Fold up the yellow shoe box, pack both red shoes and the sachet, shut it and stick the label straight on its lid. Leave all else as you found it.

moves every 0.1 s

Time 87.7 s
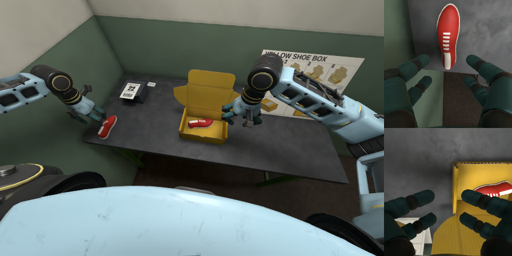C560 R543606317500600500401500516030t519477609i519524609m481524609r481476609e606565275 L390619329490600501599510488050t519533631i519467631m481467631r481533631e375543257

hold
L500499499
hold
L499504499500499500500
L498513499500498500500
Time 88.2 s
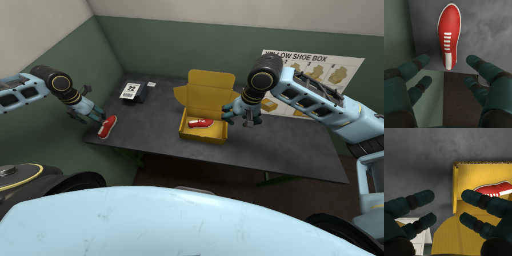C560 R543606317500600500401500516030t519477609i519524609m481524609r481476609e606565275 L390620329490599501599510488050t519533631i519467631m481467631r481533631e375544257

L497525500500496500500
L496536500500496501500
L495541500500496501500
L495539499
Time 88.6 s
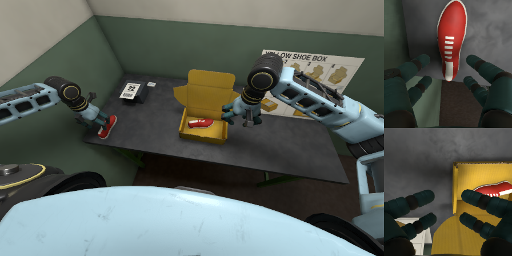C560 R543606317500600500401500516030t519477609i519524609m481524609r481476609e606565275 L388632329489599500599510493050t519533631i519467631m481467631r481533631e375547260

L497532499501499500500
L499523499
L499514499t500495500i500505500m500505500r500495500
hold
